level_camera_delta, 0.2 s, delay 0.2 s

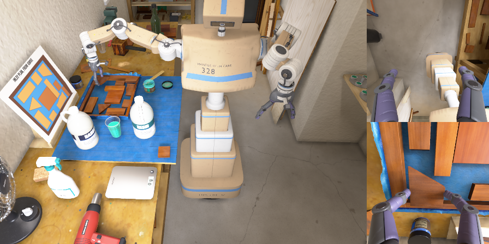R -569 988 1345, 0 100 0, -5 0 -100, 69, tips 0 -45 146, 0 41 147. L 371 772 766, 0 100 0, -100 0 2, 126, tips 0 75 146, 0 -74 147. Base. Camera 1056, -2 72 69, 100 3 0

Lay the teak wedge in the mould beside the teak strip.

R500533499500500500485t500517498i500476496 L500500500 B500500500
